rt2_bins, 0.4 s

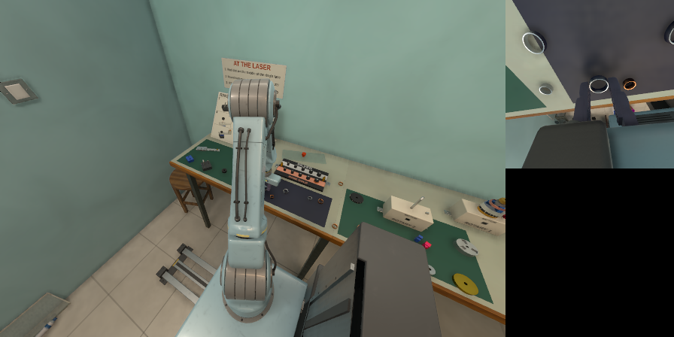R 202 -388 29, 0 1 -100, -100 1 0, 25. Base. Camera -19 112 648, 36 -64 -68, -87 -49 0

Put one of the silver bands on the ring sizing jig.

0 97 94 152 128 128 128 255 128 128 128
